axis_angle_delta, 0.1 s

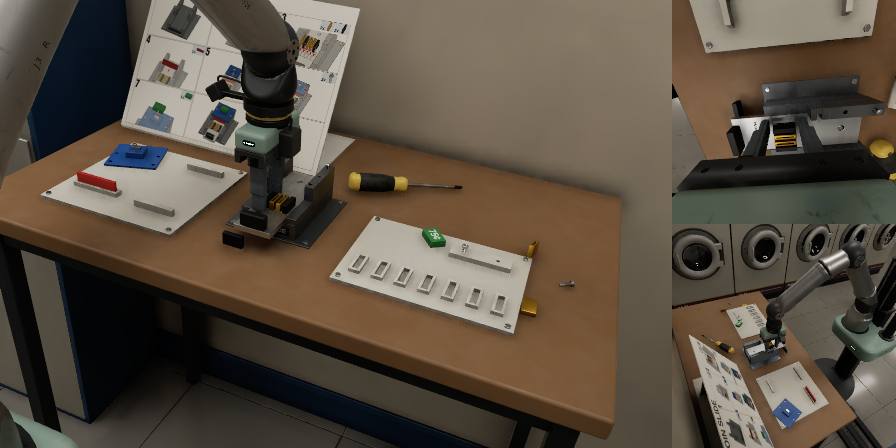R 586 -28 52, 0 0 -100, 100 0 0, 41. Camera -150 -404 513, 80 29 -52, 38 -92 7

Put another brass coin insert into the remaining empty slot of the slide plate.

position: 0.0 -0.2 3.4; rotation: -0.01 -0.01 1.00 0.5
